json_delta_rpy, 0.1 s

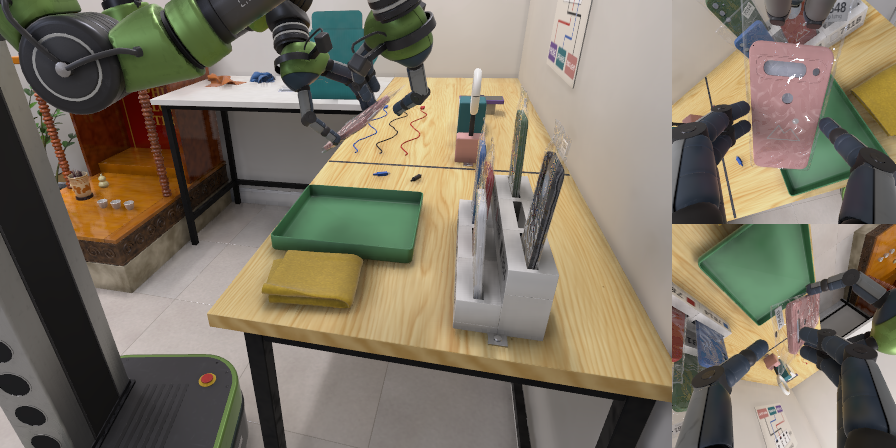R 619 -67 1064, -9 60 -79, -79 45 43, 34, tips 0 -26 146, 12 25 146, -12 25 147. L 567 14 1013, 65 -11 -75, -61 -66 -44, 76, tips 0 48 145, 12 -45 147, -12 -45 147. Base. Camera 568 -723 1203, -4 88 -47, 100 2 -4

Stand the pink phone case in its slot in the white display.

{"right": {"position": {"x": -1.1, "y": 2.4, "z": -1.5}}, "left": {"grip": 0.49}}
